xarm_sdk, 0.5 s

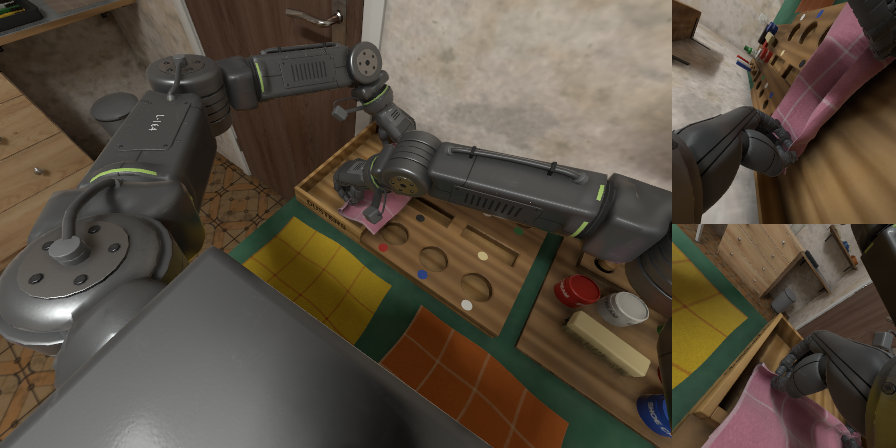R 408 211 843, 11 5 -99, 9 99 6, 0, tips 14 32 104, 16 42 100, 3 39 98, -10 50 103, -24 52 92. L 577 198 844, 21 -3 -98, 9 100 -2, 0, tips 15 -33 103, 20 -45 102, 4 -43 101, -11 -51 102, -23 -52 92. Base. Head 34 57. Camera 112 41 1280, 44 30 -84, 57 -82 0
right.set_servo_cartesian([407.6, 211.5, 843.2, 176.3, 5.9, 174.4])
right.set_gripper_position(0)
right.move_thumb(13.9, 31.6, 104.4)
right.move_index(16.4, 42.3, 100.5)
right.move_middle(3.5, 38.7, 98.2)
right.move_ring(-10.5, 50.3, 102.6)
right.move_little(-23.6, 51.8, 91.8)
left.set_servo_cartesian([576.5, 197.6, 844.4, -179.1, 12.1, 175.1])
left.set_gripper_position(0)
left.move_thumb(15.2, -32.7, 103.0)
left.move_index(20.0, -44.7, 101.8)
left.move_middle(4.1, -43.5, 100.6)
left.move_ring(-10.8, -50.6, 102.1)
left.move_little(-22.9, -52.1, 91.6)
base.move(0.0, 0.0, 0.0)
head.move(34.4, 57.2)

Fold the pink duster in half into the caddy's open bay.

right.set_servo_cartesian([410.5, 249.0, 828.6, 176.1, 6.1, 174.4])
right.move_thumb(16.4, 40.8, 101.5)
right.move_index(16.9, 34.0, 95.9)
right.move_middle(3.7, 37.3, 97.3)
right.move_little(-23.5, 51.8, 91.9)
left.set_servo_cartesian([579.3, 234.9, 829.3, -179.2, 12.1, 175.1])
left.move_thumb(17.8, -52.2, 93.5)
left.move_index(17.0, -33.6, 95.7)
left.move_middle(4.2, -37.5, 97.2)
left.move_little(-23.5, -52.8, 91.4)
